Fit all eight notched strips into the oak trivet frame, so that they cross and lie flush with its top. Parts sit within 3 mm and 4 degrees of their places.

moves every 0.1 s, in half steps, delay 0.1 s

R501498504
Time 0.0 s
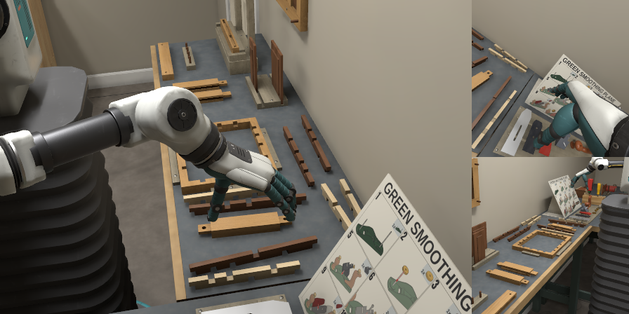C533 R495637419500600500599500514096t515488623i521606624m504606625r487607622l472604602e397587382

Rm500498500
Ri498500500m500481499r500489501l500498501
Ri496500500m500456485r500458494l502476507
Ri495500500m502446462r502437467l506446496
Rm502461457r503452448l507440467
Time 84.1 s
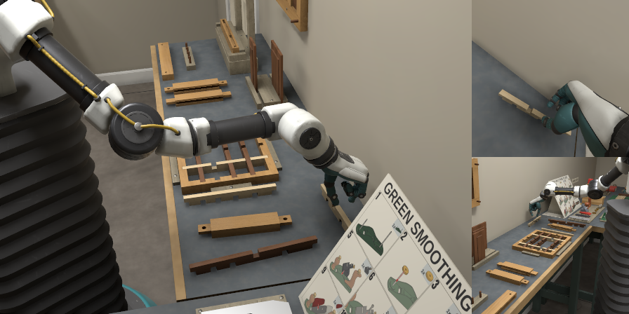C533 R546684484499600500597501523011t515528625i515565626m507543574r490540566l479539560e443626467

hold
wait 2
R496494501
hold
hold
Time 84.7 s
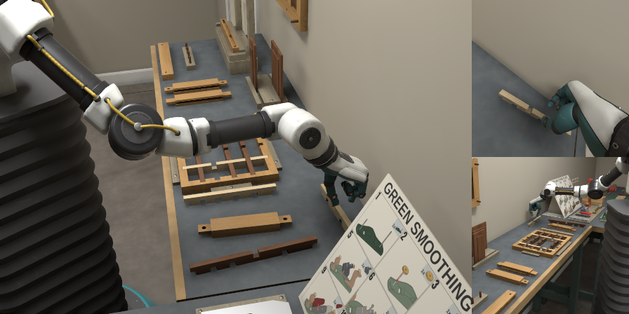C533 R546684484499600500597501523011t515528625i515565626m507543574r490540566l479539560e443626467

R496496503
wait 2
R496500503
R495504505
R493516507500498498500
R491526509
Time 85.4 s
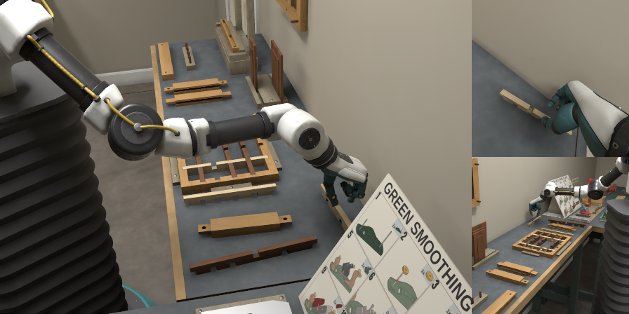C533 R545685484499600500597501523011t515528625i515565626m507543574r490540566l479539560e443627468

R491534507
R495532505
R496522503
R496510503
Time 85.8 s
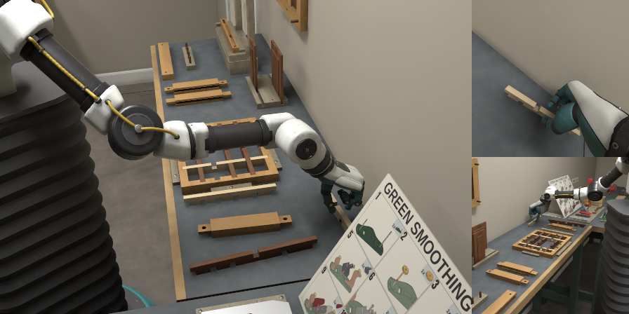C533 R544692486500600500597500524011t515528625i515565626m507543574r490540566l479539560e442628472

R498500500
hold
hold
hold
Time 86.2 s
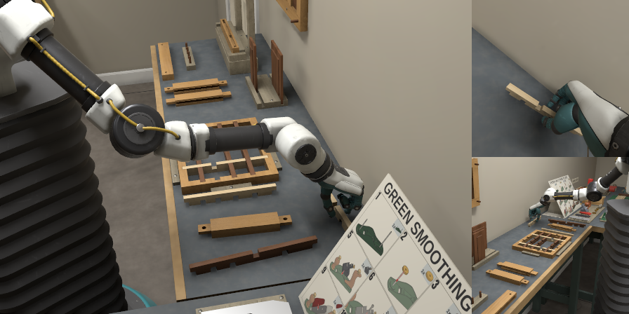C533 R545693485500600500597500524011t515528625i515565626m507543574r490540566l479539560e443628472

Rt500506500i500493500
hold
Rt500506500i500493500
Rt500505500i501493500
Rt500502499i500496499
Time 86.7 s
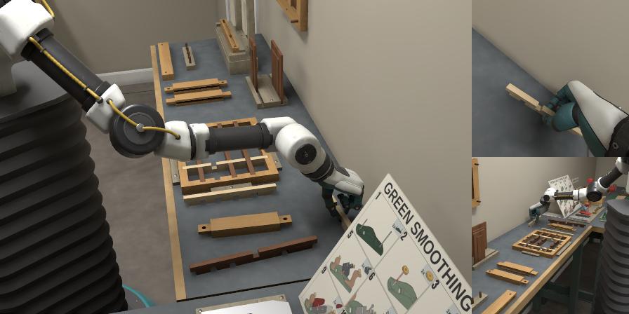C533 R545693486500600500597500524002t515534625i516559627m507543574r490540566l479539560e443628472

Rt501506498i502492497m500500499r500500499l500500499
Rt501511496i502488495m500500497r500500497l500500497
Rt502517495i502489495
R496492501m500500497r500500497l501500497
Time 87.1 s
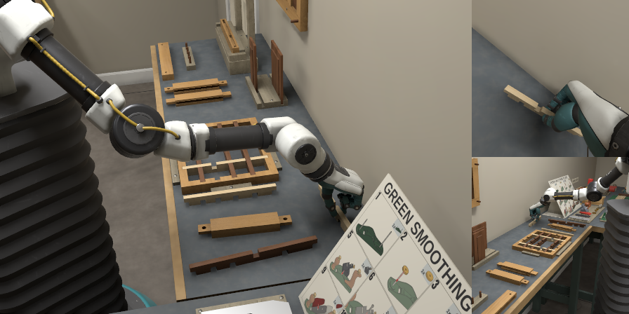C533 R545693485500600500597500523001t515533625i516555626m507543572r490540564l479539558e443628472

R496484503t502517495i503485495m500500497r500500497
R494466503i503483494m500500497r500500497l501501498
R491446505500496500500t501514496m500500497r500500497l500500498
R480442519500488500500
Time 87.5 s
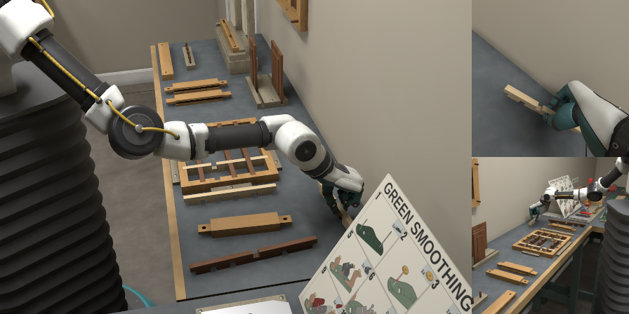C533 R544689486500600500597500524000t515536624i517557627m507543568r490540560l479540555e441628468

R463456539500478500500m500500497r500501497l500500498
R444474560500468500500
R426488579500458498500t503515495m500500497l500501498
R416494590502452498500m500501498r499501499
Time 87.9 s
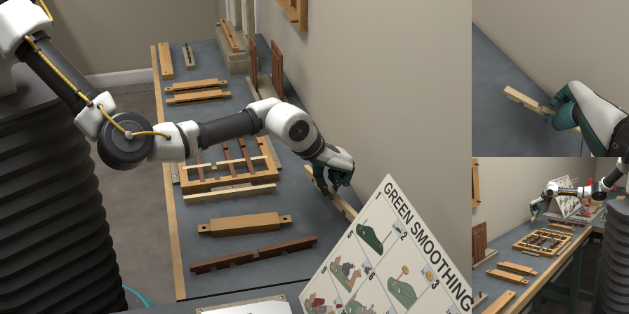C533 R536682495501600499591500541000t514535625i516557626m507543565r490541557l479540552e436629461

R412498597502450500500
R413498599500448500500
R412498597500448500500m500501499r500501499l500501499
R410498597500448500500
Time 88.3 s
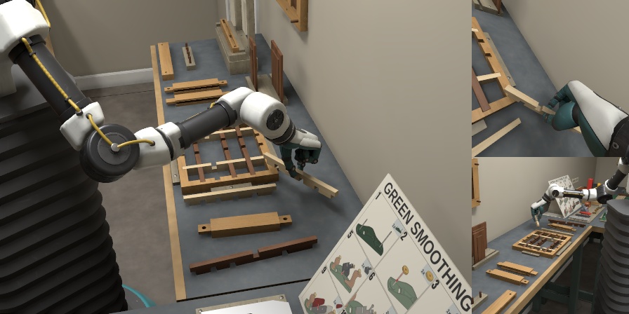C533 R519682514502600499572499570000t515535625i516557626m507544563r490542557l478541551e429635462

R412498597500448500500
R414498597502450500500
R413496599502448500500
R414496597500448500500
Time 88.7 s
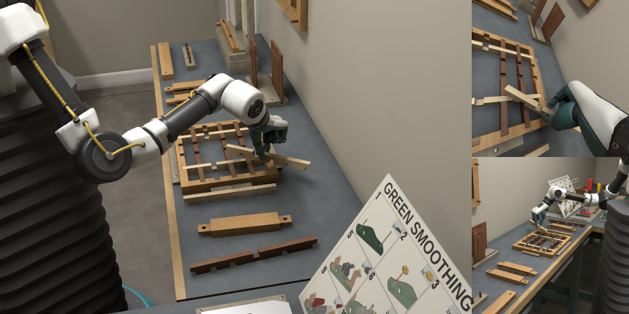C533 R501682534503600501542498591001t515535625i516557626m507545563r490542556l478542551e423642472

R412496597500448500500
R414498595502450502500
R418498592502452502500
R430500578500458500500
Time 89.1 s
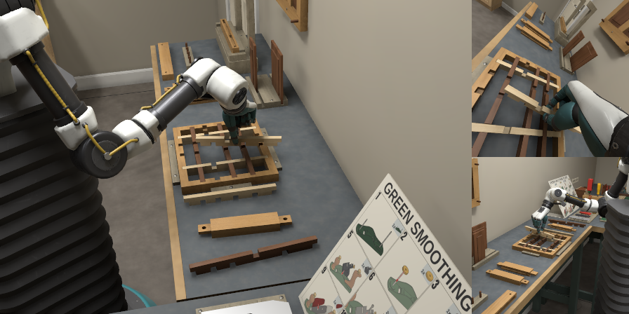C533 R483682554503600502506498600001t515535625i516557626m507545563r490542556l478542551e417648490

R446506560500468500500
R466510535500480500500
R482512517
R493510505
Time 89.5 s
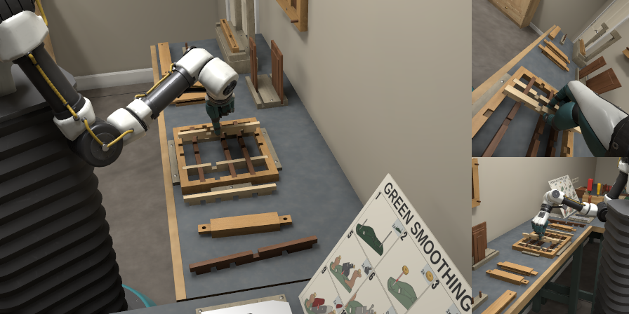C533 R474683565502600503486498599001t515535625i516557626m507545563r490542556l478542551e413649500

hold
hold
hold
hold
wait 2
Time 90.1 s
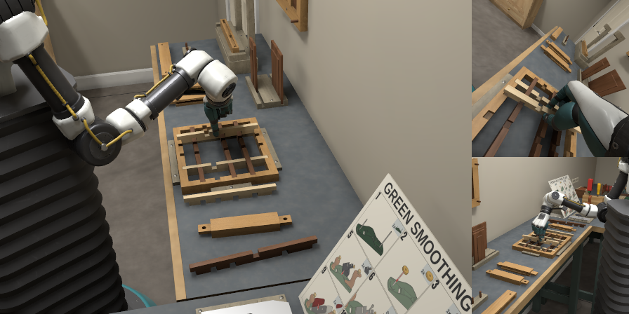C533 R474685565502600503486498599001t515535625i516557626m507545563r490542556l478542551e412649500

hold
hold
R500498500
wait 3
Rt504515495r500501500l501499502
hold
Rt503515495
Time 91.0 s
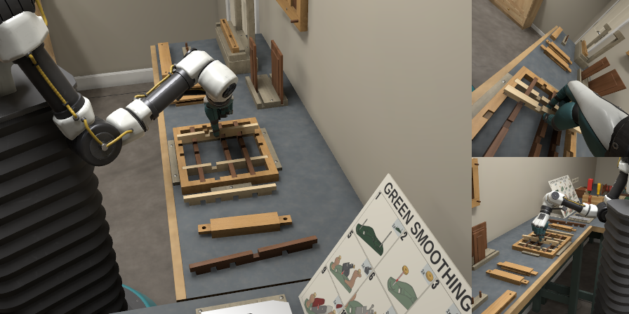C533 R474685565502600503486498599001t516535625i516557626m507545563r490543556l478541552e412649500

Rl501499501
hold
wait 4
R498500502498496498500
R501502504495490497500
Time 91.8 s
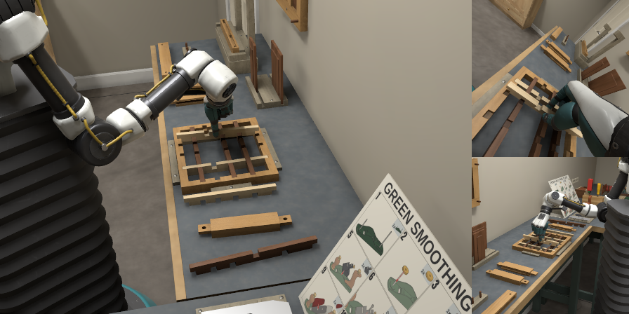C533 R474685565503600502485498599001t516535625i516557626m507545563r490543556l479540553e412649501

R501504504495490497500
R498506502
R498508500
R498508500
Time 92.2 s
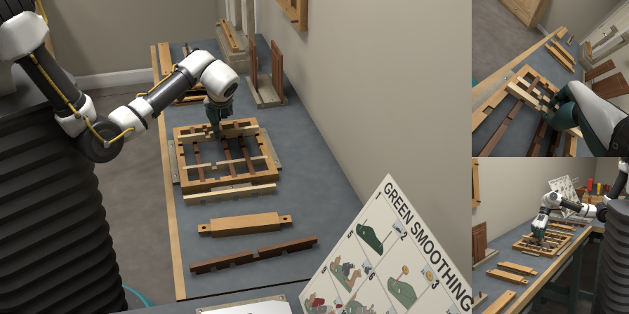C533 R474687566504600500481500598001t516535625i516557626m507545563r490543556l479540553e413648502

R498508500
R498508500
R498508500
R498508500
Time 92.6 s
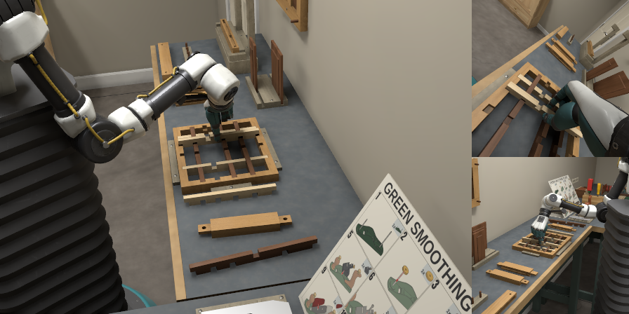C533 R474689566504600500481500598001t516535625i516557626m507545563r490543556l479540553e413648502

R498508500
R498508500
R498508500
R498508500
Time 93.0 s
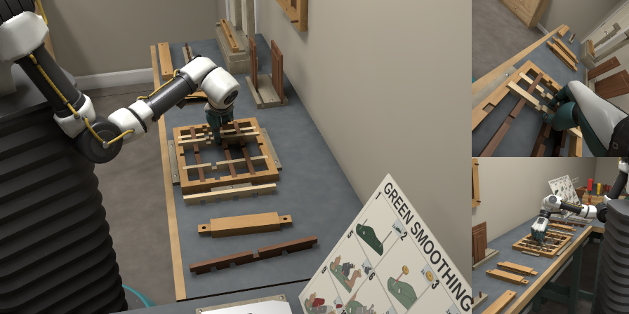C533 R474692566504600500481500598001t516535625i516557626m507545563r490543556l479540553e412649502

R498508500
R498508500
R498504500
hold
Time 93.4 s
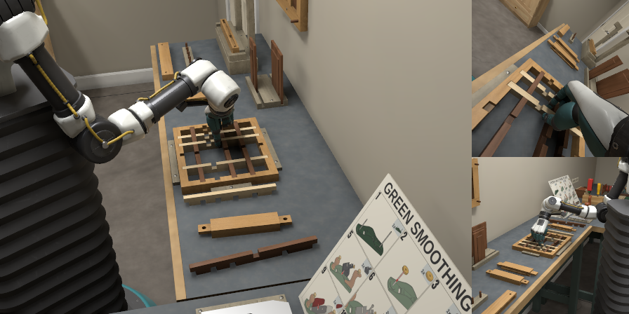C533 R474693566504600501481500598001t516535625i516557626m507545563r490543556l479540553e412649502

hold
R498502500
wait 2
Rt501508498i501491497l500499501
Rt501500500i500499500l500500501
Rt500498500i500502500l500501500
R498502500t500496500i500504500l500501500
Rt499492500i499509499m500500502r500499502l500500501
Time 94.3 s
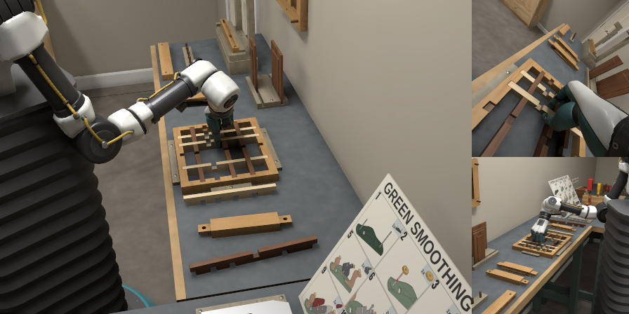C533 R474694566504600500481500598004t517533625i516559627m507545563r490543556l478540553e412649502

Rt499494500i499508499m500501504r500498506l500500503
Rt499498499i499504499m500499504r500499504l500500503
Rm499498507r500497504l500500503
R498490500i500499500r500498504
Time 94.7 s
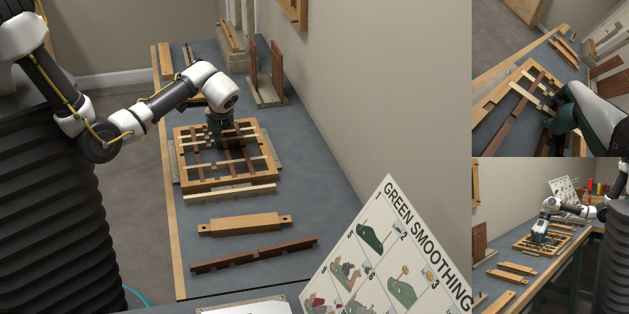C533 R474694566504600500481500598013t515528625i515566625m507545567r490541561l478540556e412649502

R498478502t500501500i500499500m500501504r500499504l501500502
R499462496m500500502r500500502
R502448486m500500502r500501501
R505452461m500500502r500501501l500499501
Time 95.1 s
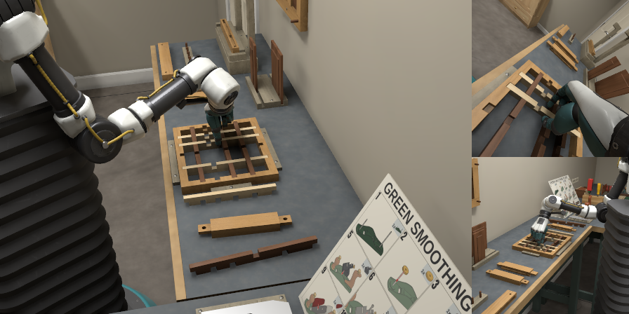C533 R474689565504600500481500598011t515529624i515565625m506544572r490540565l479540558e413648501

R511468432500498500500
R517486403500498502500m500500501
R520494380500498502500l500500501
R520498370500498502500
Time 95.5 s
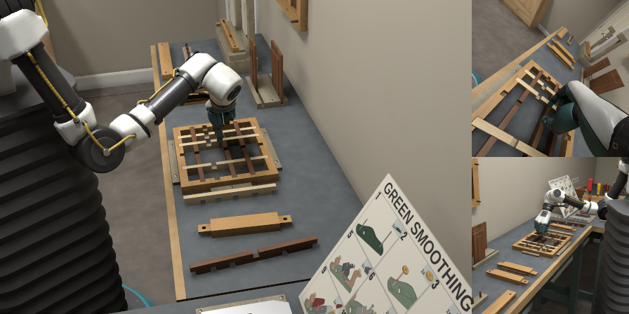C533 R477684549504600501480500598011t515529624i515565625m506544574r490540566l478539559e419646479

R520498368500496502500
R523496372
R522496370498498502500
R523498372498498502500
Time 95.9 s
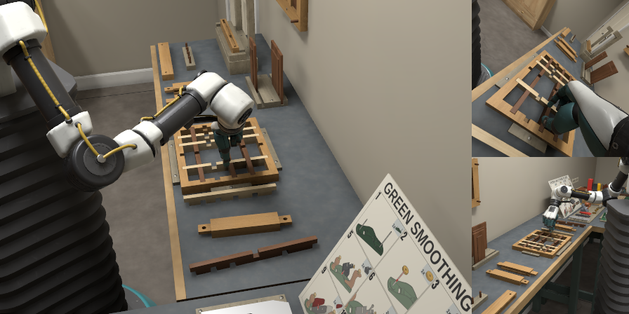C533 R482684522503600501478500598011t515529624i515565625m506543574r490541566l478539560e426628448

R522498370
R524496369500498502500
R524496367500496502500
R524496369
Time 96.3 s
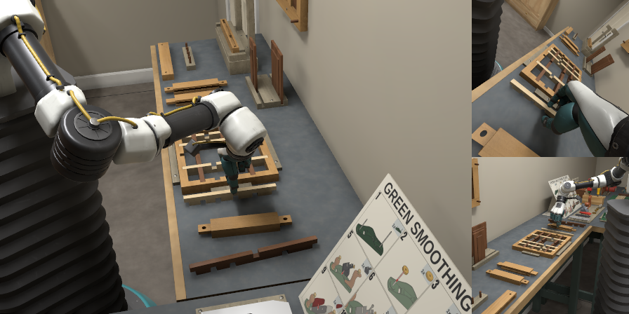C533 R486684495501600500476500597011t515529624i515565625m506543574r490541566l478539560e434601431

R524496369498498502500
R521494374498498502500
R518496384
R515498403500498500500
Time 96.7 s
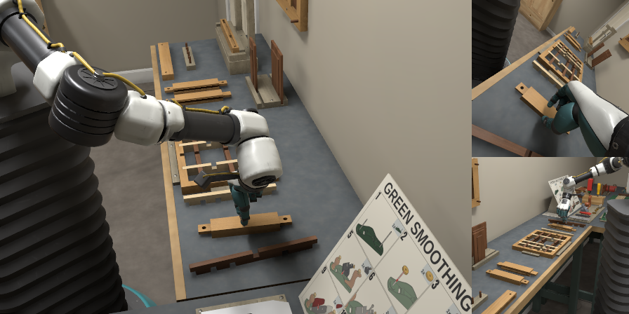C533 R492684467501600500475500597011t515529624i515565625m506543574r490541566l478539560e437589430

R507504436500498502500
R501510465
R498512486
R498510498
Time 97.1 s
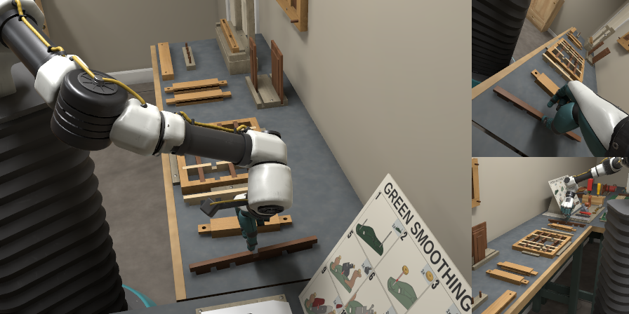C533 R494686455500600500474500597011t515529624i515565625m506543574r490541566l478539560e436595431

hold
hold
hold
hold
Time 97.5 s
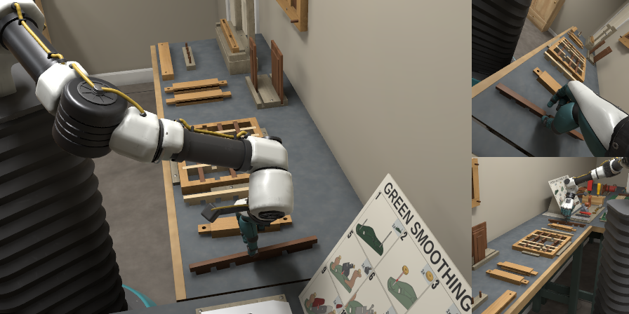C533 R494687455500600500474500597011t515529624i515565625m506543574r490541566l478539560e436597431

hold
R497494505
hold
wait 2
R496500503
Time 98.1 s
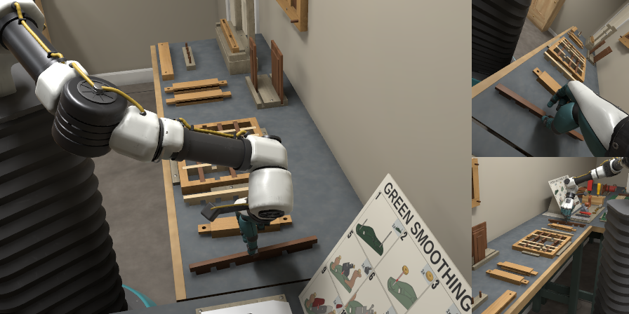C533 R494687455500600500474500597011t515529624i515565625m506543574r490541566l478539560e436596431

R496506503
R496518503
R497524505
R497522505
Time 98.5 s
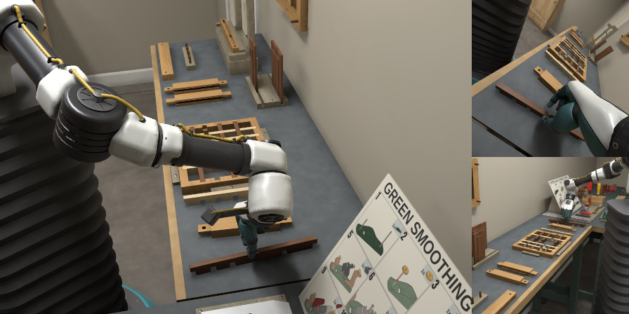C533 R493691455500600500474500597011t515529624i515565625m506543574r490541566l478539560e435601433

R498514502
hold
hold
hold
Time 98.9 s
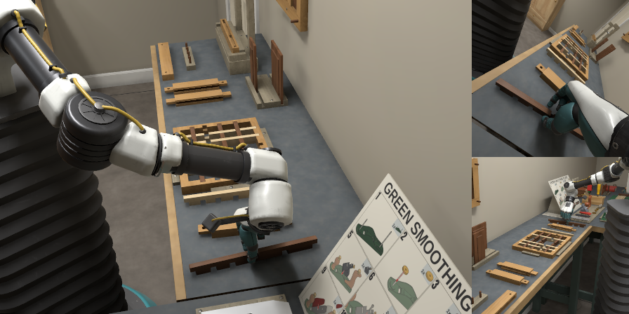C533 R493693455500600500474500597011t515529624i515565625m506543574r490541566l478539560e435604434

Rt499505500i500495500
hold
Rt500505500i501495500
Rt501504500i501495500
Rt500504500i500495500
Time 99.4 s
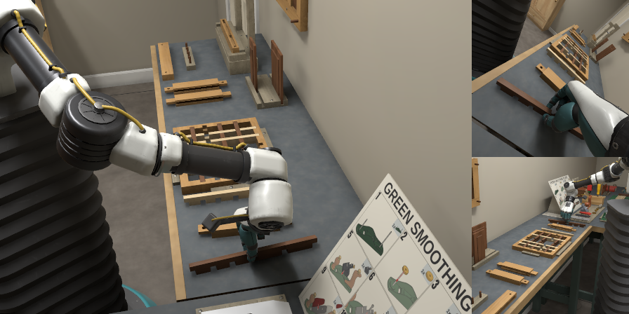C533 R493693455500600500474500597002t515534624i516560626m506543574r490541566l478539560e435604434

R496496503t500501500i500499500
Rt501506498i501495498m500500499r500500499l501500499
Rt501511496i502490496m500500497r500500497l501500497
R498494502t501513495i502487495
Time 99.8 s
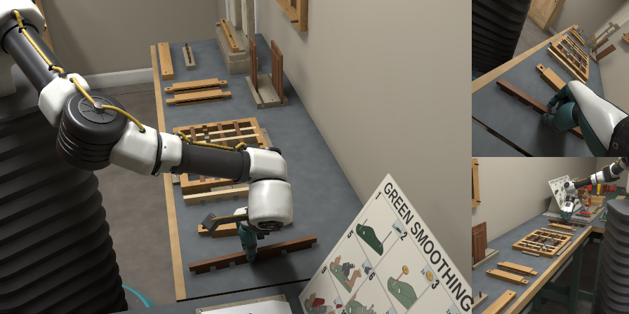C533 R493693455500600500474500597000t515535624i516558625m506544573r490541565l479539558e435604434

R498486502t501512496m500500497r500500497l501500497
R498474502t501512496m500500497r500500497
R501454504500502498500m500500497r500500497l500500498
R507440509500506498500m500500497r500500497l500500498
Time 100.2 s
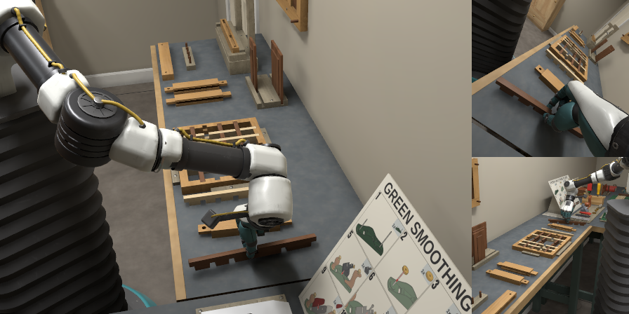C533 R494689455500600500474500597000t515536624i516558625m506544569r490540561l479539555e435598431

R519446524500514500500
R532466540500524500500m500500497r500501497l500501498
R542484557502536500500
R545492566502544498500m500500497l500501498
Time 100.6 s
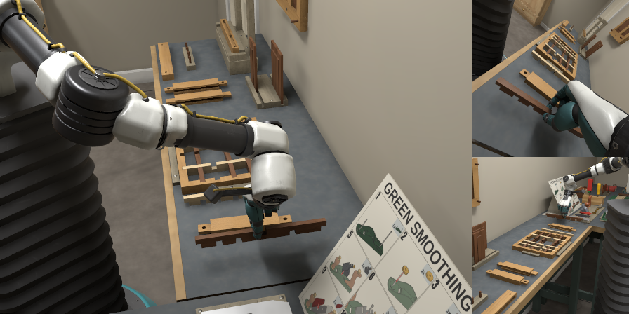C533 R500682462500600500491500600000t515536624i516558625m507544566r490541558l479540553e438592431

R540496571502546498500m500500497r499501498
R532496574500546498500
R519498578500548498500
R509498580499548496500m500501499r500502499l500501499
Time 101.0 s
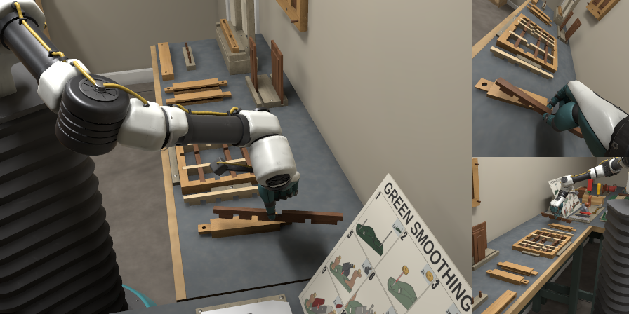C533 R508682477501600500524500597000t515536624i516558625m507544563r490542556l478541551e436596431

R498498575499544496500
R492498574499540496500
R484498573500540498500
R478496576502540498500
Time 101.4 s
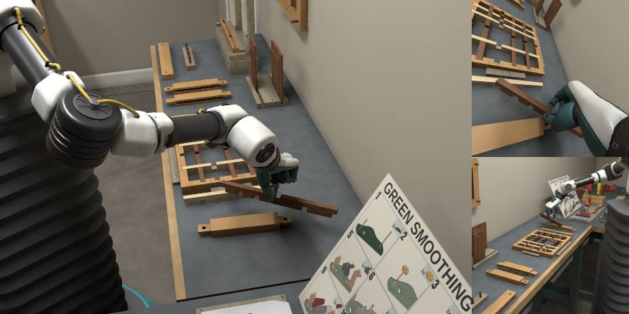C533 R507682492502600499551500586001t515536624i516558625m507545562r490543556l478542551e431605432

R470496577502540498500
R461498582499544496500
R451498585497546496500
R443496587497544496500
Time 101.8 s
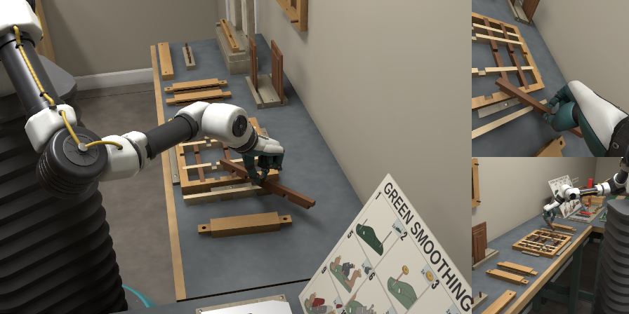C533 R499682509503600498575499567001t515536624i516558625m507545562r490543556l478542551e418628442

R440496581500542498500
R440498575500538498500
R442498564498532498500
R458496546498520500500
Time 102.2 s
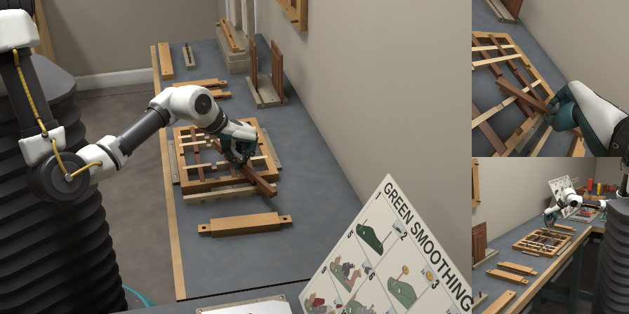C533 R487681524504600497590498544001t515536624i516558625m507545562r490543556l478542551e400648468

R477498523498510500500
R493500507
R498500502
R500498502500500500500
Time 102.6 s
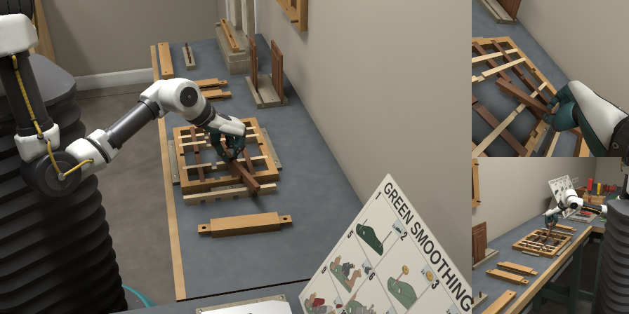C533 R484682527504600496592498540001t515536624i516558625m507545562r490543556l478542551e396651474

hold
hold
hold
hold
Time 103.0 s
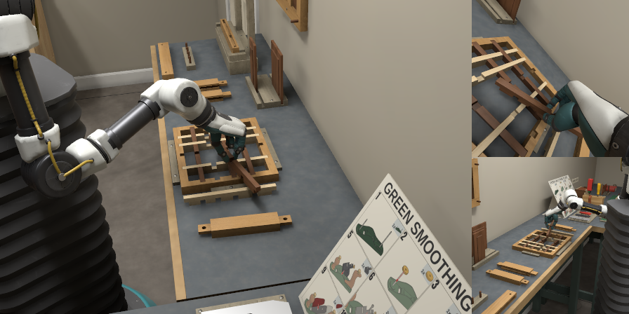C533 R484682527504600496592498540001t515536624i516558625m507545562r490543556l478542551e396651475

hold
R500500500
hold
hold
hold
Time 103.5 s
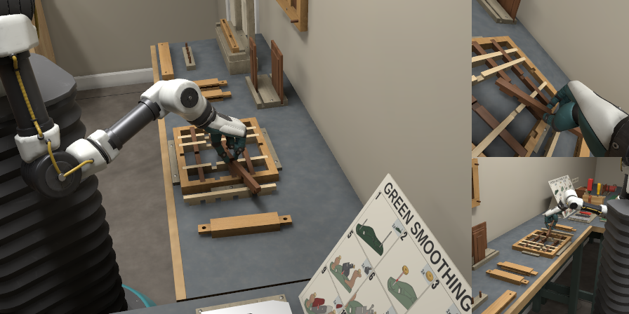C533 R484682527504600496592498540001t515536624i516558625m507545562r490543556l478542551e396651474

B501502499
B504510494
R499496504 B509522486
B515534477
B520544471
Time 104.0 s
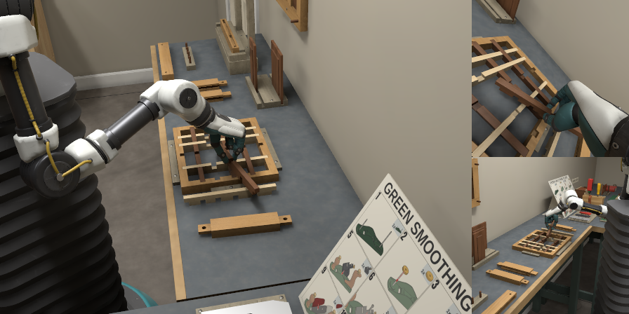C533 R483682528503600497593498537001t515536624i516558625m507545562r490543556l478542551e391651483

B524552466
B526557463
B527558462
B527559461
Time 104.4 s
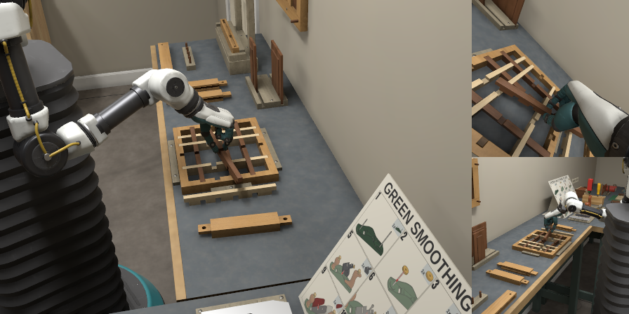C533 R476681541503600496596498528001t515536624i516558625m507545562r490543556l478542551e381651504

B525555463
B522549467
B518540473
B513531480
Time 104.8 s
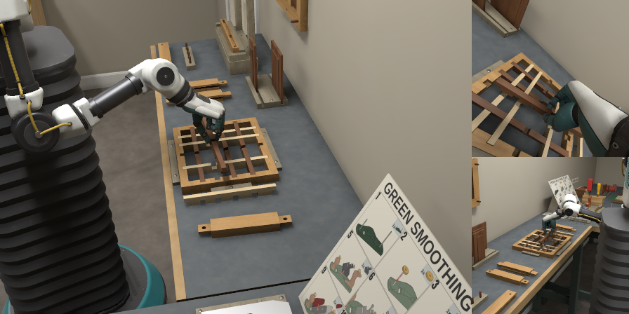C533 R471682552503600495598498518001t515536624i516558625m507545562r490543556l478542551e373650523

B508519488
hold
hold
Rt502513496l501499502 B500500500
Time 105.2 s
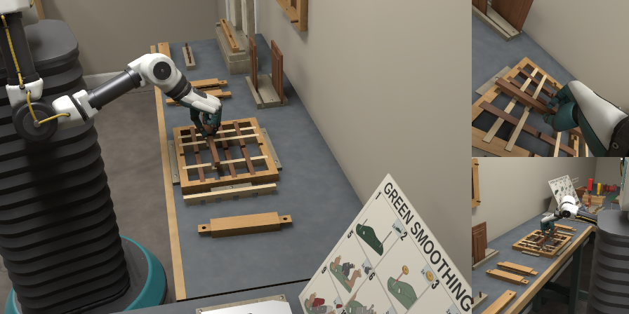C533 R470682556502600495599498515001t515536624i516558625m507545562r490543556l478542551e371650527

hold
hold
Rl501499501
hold
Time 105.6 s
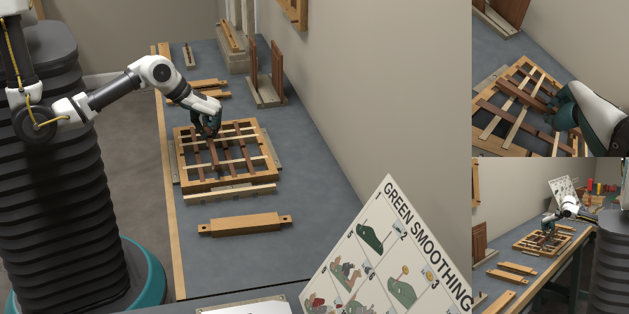C533 R470682556502600496599498515000t515536624i516558625m507545562r490544556l479541552e371651528

Rl501499501
hold
hold
hold
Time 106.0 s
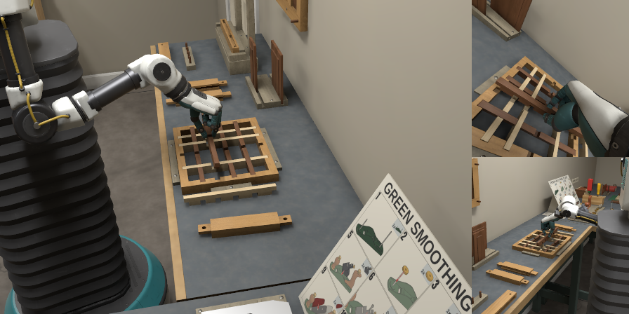C533 R470682556502600496599498515000t515536624i516558625m507545562r490544556l479539553e371651528

hold
hold
R498500500502500498500
R496504499503500495500
